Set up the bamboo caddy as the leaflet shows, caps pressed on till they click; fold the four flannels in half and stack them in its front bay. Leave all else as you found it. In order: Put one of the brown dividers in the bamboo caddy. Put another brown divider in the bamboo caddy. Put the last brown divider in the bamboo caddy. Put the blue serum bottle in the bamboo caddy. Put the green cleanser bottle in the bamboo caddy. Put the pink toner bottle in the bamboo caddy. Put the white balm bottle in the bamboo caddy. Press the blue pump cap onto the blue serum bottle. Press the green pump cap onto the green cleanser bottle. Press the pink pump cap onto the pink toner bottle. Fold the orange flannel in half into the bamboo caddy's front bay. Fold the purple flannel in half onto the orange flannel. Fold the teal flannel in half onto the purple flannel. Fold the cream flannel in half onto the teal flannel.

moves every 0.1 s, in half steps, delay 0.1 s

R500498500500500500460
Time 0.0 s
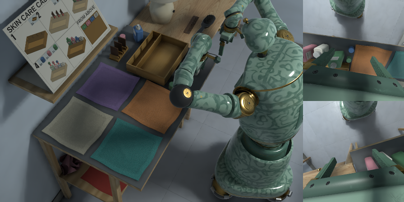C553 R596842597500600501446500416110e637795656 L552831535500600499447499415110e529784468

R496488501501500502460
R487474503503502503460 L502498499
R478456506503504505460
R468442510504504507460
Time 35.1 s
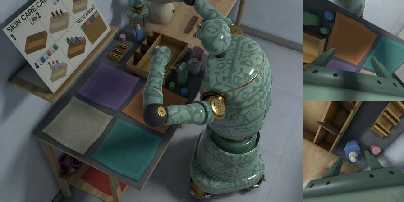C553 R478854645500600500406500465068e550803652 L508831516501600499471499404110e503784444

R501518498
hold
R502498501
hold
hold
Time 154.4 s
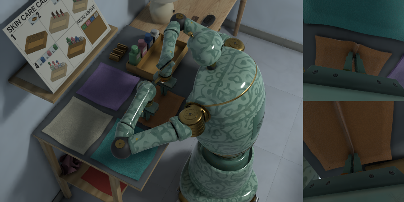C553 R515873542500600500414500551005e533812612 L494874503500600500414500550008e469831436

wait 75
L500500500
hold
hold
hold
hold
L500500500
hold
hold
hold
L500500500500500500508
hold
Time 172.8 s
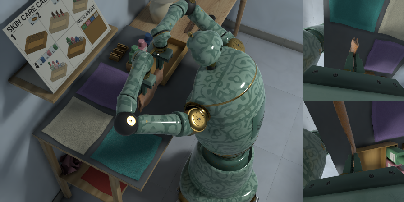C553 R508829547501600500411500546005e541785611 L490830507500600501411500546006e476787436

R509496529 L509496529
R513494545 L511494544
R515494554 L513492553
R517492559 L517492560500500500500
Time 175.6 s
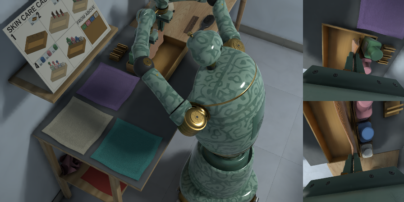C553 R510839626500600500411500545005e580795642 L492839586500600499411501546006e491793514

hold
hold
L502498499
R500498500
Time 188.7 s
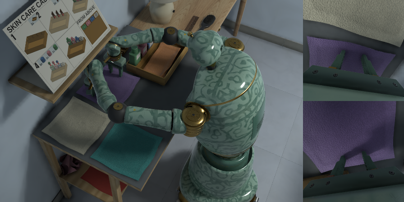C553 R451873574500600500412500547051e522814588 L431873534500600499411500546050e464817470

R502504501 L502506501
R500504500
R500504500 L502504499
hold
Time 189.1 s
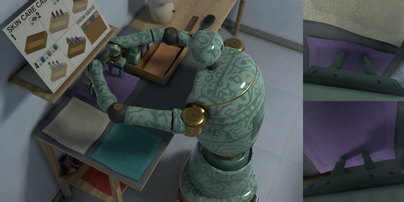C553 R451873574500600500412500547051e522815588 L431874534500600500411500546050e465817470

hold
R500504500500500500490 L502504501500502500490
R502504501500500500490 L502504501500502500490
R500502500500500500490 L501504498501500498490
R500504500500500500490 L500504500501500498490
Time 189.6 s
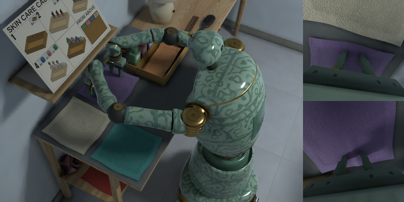C553 R451873574500600500412500547041e522815588 L431874534500600500412500547033e464817470

R500504500500500500490 L500504500500500500490
R500504500500500500490 L500506500500500500490
R500504500500500500490 L501506498500500500490
R500504500500500500490 L501504498
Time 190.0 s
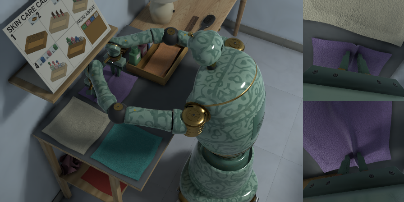C553 R451873574500600500412500547017e522815588 L431874534500600500412500547016e464817470

R500504500500500500494 L500504500498500499496
hold
hold
R500500500 L500500500
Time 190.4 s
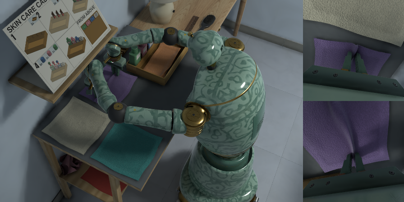C553 R451873574500600500412500547013e522815588 L431874534500600499412501547013e465817470

hold
hold
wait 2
R502500499500500500494 L500500500500500500494
R502500499500500500494 L500500500500500500494
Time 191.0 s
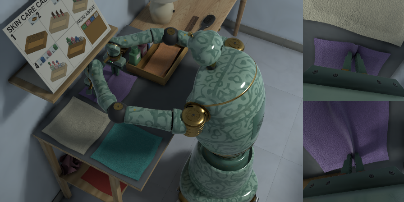C553 R450873574500600500412500547012e522815588 L431873534500600499412501547012e465817470

hold
hold
hold
L500500500500500500490
hold
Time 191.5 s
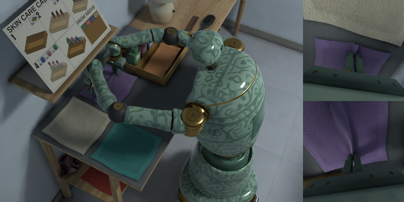C553 R450873574500600500412500547006e522815588 L431873534501600499412501547005e465817470

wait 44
R502500501 L500498500
R502498501
L500496500
R501498498
hold
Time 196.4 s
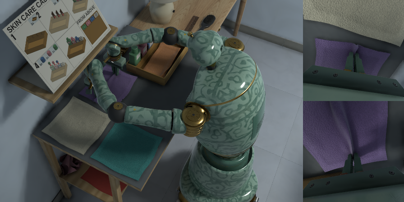C553 R450873574500600500412500547006e522815588 L431873534501600499412501547004e465817470

R502498499500500500490
R502500501
hold
hold
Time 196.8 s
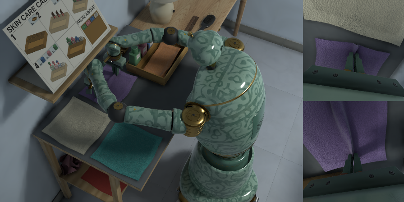C553 R450873574500600500412500547005e522814588 L431873534501600499412501547004e465817471

hold
hold
R505488497 L505488497
R507474496 L507474496
R512462495 L512460495
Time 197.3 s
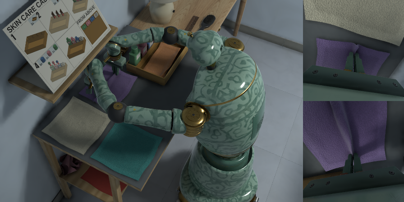C553 R451870574500600500412500547005e522813589 L432870534500600499412501547004e464815470

R515456492 L514456493
R524458488 L524458488
R534468482 L534466482
R543478478 L541478478500500500500
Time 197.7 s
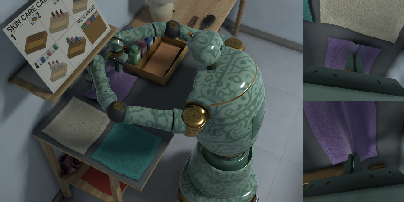C553 R455863572499600500412499547005e524808593 L435863532500600499412500547004e465811467

R550488474 L548486476
R553490473 L553492473
R553490473499500498500 L553490473
R553490473 L553488473
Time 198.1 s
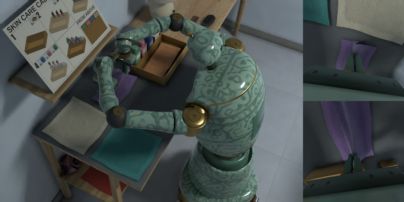C553 R465860567499600500412499547005e528804602 L446860527500600499412500547004e465808458

R553488473 L553488473
R551486472 L552486475
R551484472 L550482474
R548478476 L546476475
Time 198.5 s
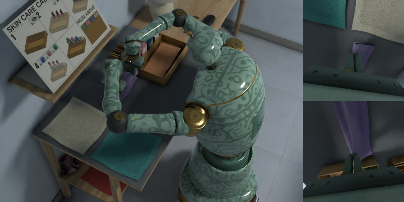C553 R476857561499600500412499547005e532801607 L457858521500600499412500547004e466806450

R541468478 L543468478
R536460481 L538460481
R536456483 L533454484500500500500
R534454482501498498500 L531452484
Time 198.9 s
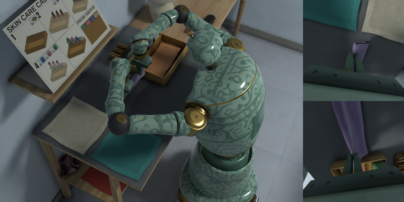C553 R484850557499600500412499547005e534797610 L465850517500600499412500547004e468801445

R532452482 L533452484
R532452482 L533452484502498501500
R533452486 L533452484
R534452488e512476501 L534452488
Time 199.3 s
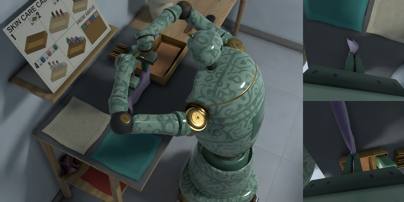C553 R491840553500600500411500546005e537791609 L472840513499600500411499546004e471794441

R533452492e513480506 L533452494
R529458500 L529456500
R526462503 L529462501
R522472502 L522472502
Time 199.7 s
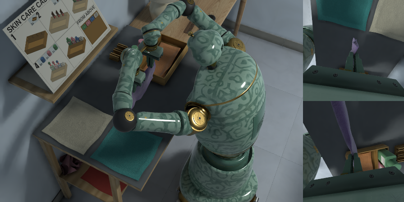C553 R498831552500600500411500546005e540786610 L479831512499600500411499546004e474787440

R516478502 L516478502
R508488500 L508486500
hold
hold
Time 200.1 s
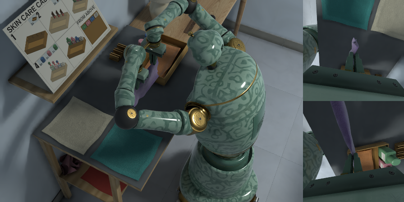C553 R501827553500600500411500546005e542783611 L481827513499600500411499546004e476783441

R502498501
R502498501
hold
L502500501
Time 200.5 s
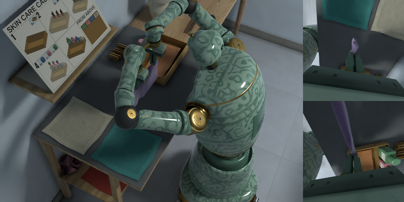C553 R501827553500600500411500546005e542783611 L481827513500600500411500546004e476783441

hold
hold
hold
hold
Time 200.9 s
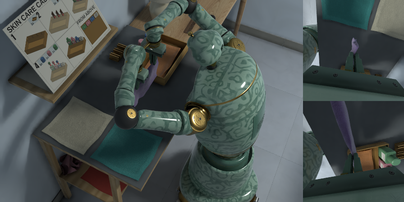C553 R500827553500600500411500546005e542783611 L481827513500600500411500546004e476783441

hold
hold
hold
hold
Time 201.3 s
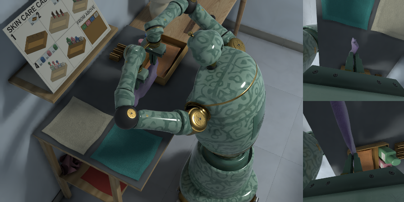C553 R500827553500600500411500546005e542783611 L481827513500600500411500546004e476783441

hold
hold
hold
hold
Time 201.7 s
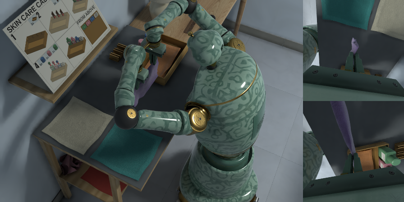C553 R500827553500600500411500546005e542783611 L481827513500600500411500546004e476783441

hold
hold
hold
hold
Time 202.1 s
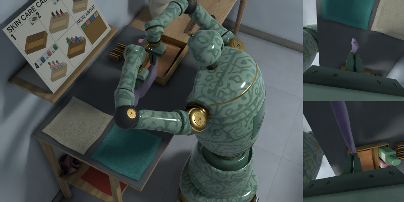C553 R500827553500600500411500546005e542783611 L481827513500600500411500546004e476783441

hold
hold
hold
R508498510 L507498512
R516498525 L514498525
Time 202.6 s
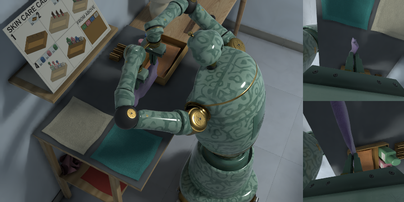C553 R501827553500600500411500546005e542783611 L481827513500600500411500546004e476783441

R523498539 L521498539
R527496547 L525498546
R530496551 L529498553
R531496554 L531496556
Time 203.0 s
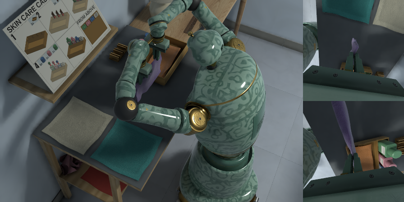C553 R506827563500600500411500546005e550784620 L486827523499600500411500546004e475780452

R533498556 L532496558
R530498558 L530498558
R528498557 L528500557
R524498558 L524498558
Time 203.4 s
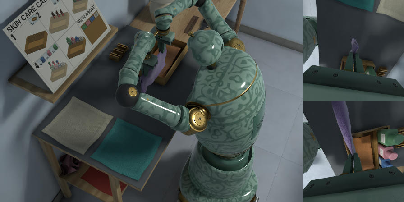C553 R512826576500600500411500546005e560785629 L492827536499600500411500546004e476777465

R521498561 L521498561502500499500
R516498562 L516500562
R514500562 L514500562
R514500562 L514500562
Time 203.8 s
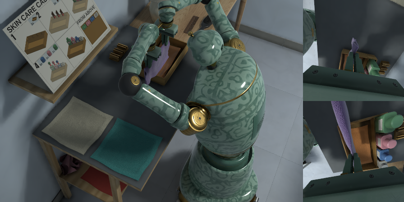C553 R515826588500600500411500546005e568786633 L496827548500600500411500546004e478777476

R516498562 L514500562
R514498564 L514500562
R514500562 L514500562
R514500562 L514500562
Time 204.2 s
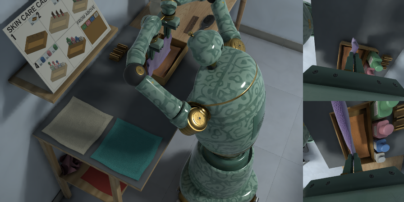C553 R518827601500600500411500546005e577788638 L498827561500600500411500546004e482777489

R514500562 L514500562500500500500
R511502561 L511502559
R499506558 L500508556
R487512550502498501500 L487512550
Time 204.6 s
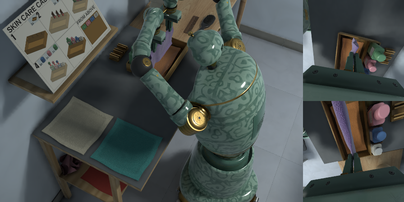C553 R520827615500600500411500546005e585790641 L501827575500600500411500546004e489779502

R473520540 L471522540e506540539
R465528532 L463530531e495548528
R462534525 L461534523
R469532516 L469530516
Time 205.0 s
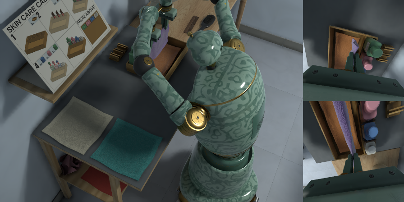C553 R513833624501600500411501545005e582792641 L493834584500600500411500546004e491789512

R478526511 L478526511
R483518508 L483520508
R491510504 L491510504
hold
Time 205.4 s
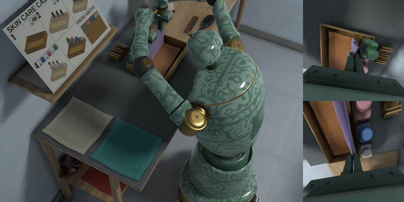C553 R509838626500600500411500545005e579794641 L489838586500600500411500546004e490792514

hold
hold
hold
hold
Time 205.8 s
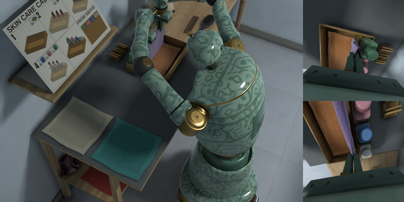C553 R509838626500600501411500545005e579794641 L489838586500600500411500546004e490793514

R505502497 L505504497
R509508496 L507510496
R512516493 L512516493
R515520492499500502500 L515518492
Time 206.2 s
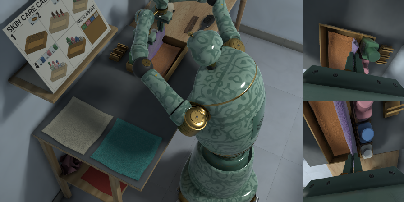C553 R510840625500600501411500545005e580796642 L491841585500600500411500546004e489794513

R517520490 L517520490
R520520489501500502500 L519520491501500502500
R520520489501500502500 L522520489501500504500
R520520489501500504500 L522520489503500505500
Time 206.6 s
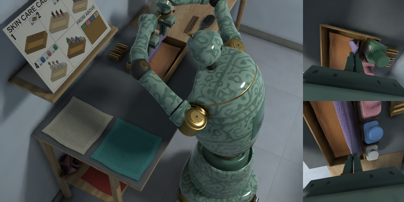C553 R514845623498600501411498545005e584799644 L494845583498600501411498546004e487794511

R522520489503500505500 L520520489503500505500
R522518487503500505500 L520518489503500505500
R520520489502500507500 L522518489503500505500
R520520489504500507500 L519520491504500507500
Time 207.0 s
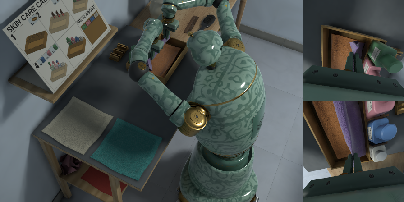C553 R518849621495600503411494545005e588801645 L498849581494600503411494546004e485795509

R520520489504500507500 L519520491504500507500
R520518489502500507500 L520520489504500507500
R520520489502500509500 L522520489504500507500
R520520489504500507500 L519520491504500507500
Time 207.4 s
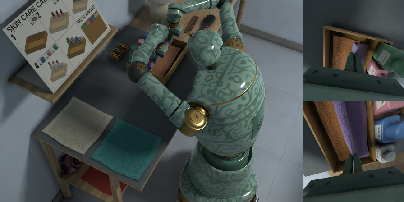C553 R522853620489599505412488545005e593805646 L502854579489599506412488545004e484795508

R520520489504500507500 L519520491504500507500
R520520489504500507500 L520518489502500507500
R520520489504500507500 L522518489502500507500
R520520489502500507500 L519520491504500507500
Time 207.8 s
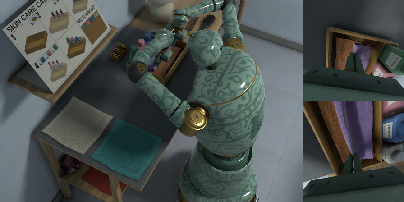C553 R526859617483598509413481545005e599809647 L507859577483598508413481545004e484795508

R520520489502500507500 L519520491504500507500
R520520489502500507500 L520520489502500507500
R519516491503500505500 L519516491503500505500
R517514492503500505500 L517514492503500505500
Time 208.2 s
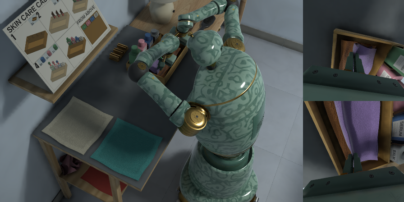C553 R530863615479597511413477544005e603811647 L510863575479597511414477544004e485795509

R512512493 L512512493
R510508494501500502500 L510508494501500502500
hold
R502500499
